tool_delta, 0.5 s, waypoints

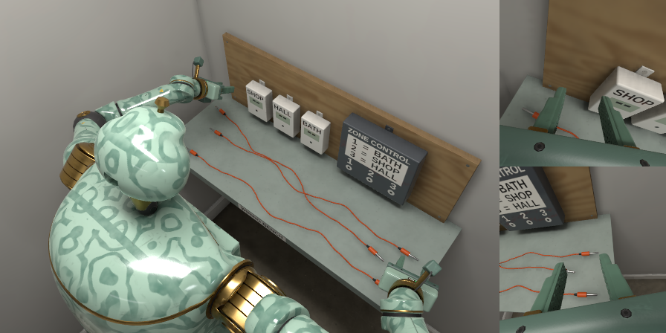R 306 974 404, 38 59 71, 86 5 -51, 44. L -164 1016 1091, 55 57 61, 79 -13 -60, 44. Base. Camera 2052, -6 80 59, 100 8 0

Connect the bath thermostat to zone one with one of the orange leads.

R445477591448513540497 L449455558535512482496 B500500500
